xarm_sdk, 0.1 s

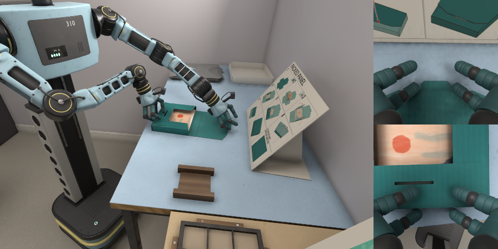R 390 180 20, 39 14 -91, 33 -94 0, 39, tips 19 -28 112, 19 27 112, -19 27 111, -19 -27 112. L 692 324 19, 66 25 -71, 35 -94 0, 48, tips 19 32 116, 19 -32 116, -19 -32 116, -19 32 115. Base. Camera 910 -458 532, -42 72 -56, 85 52 3
right.set_servo_cartesian([390.4, 179.6, 20.1, 179.9, -24.6, 19.5])
right.set_gripper_position(295)
right.move_thumb(19.0, -27.6, 111.8)
right.move_index(18.6, 27.4, 111.6)
right.move_middle(-18.6, 26.9, 111.2)
right.move_ring(-18.6, -27.2, 111.5)
left.set_servo_cartesian([691.9, 324.1, 19.5, 180.0, -45.0, 20.5])
left.set_gripper_position(365)
left.move_thumb(18.5, 32.2, 115.7)
left.move_index(18.6, -32.0, 115.8)
left.move_middle(-18.6, -31.8, 115.5)
left.move_ring(-18.6, 31.7, 115.3)
base.move(0.0, 0.0, 0.0)

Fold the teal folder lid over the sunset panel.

right.set_servo_cartesian([389.9, 178.9, 15.5, 179.8, -24.0, 19.7])
right.set_gripper_position(318)
right.move_thumb(18.0, -28.6, 112.9)
right.move_index(18.6, 30.2, 112.6)
right.move_middle(-18.6, 26.9, 111.1)
right.move_ring(-18.6, -27.7, 111.4)
left.set_servo_cartesian([691.9, 324.1, 14.4, 180.0, -45.0, 20.5])
left.set_gripper_position(366)
left.move_thumb(18.5, 32.2, 115.6)
left.move_index(18.6, -31.7, 115.0)
left.move_middle(-18.6, -31.9, 115.4)
left.move_ring(-18.6, 32.6, 115.1)
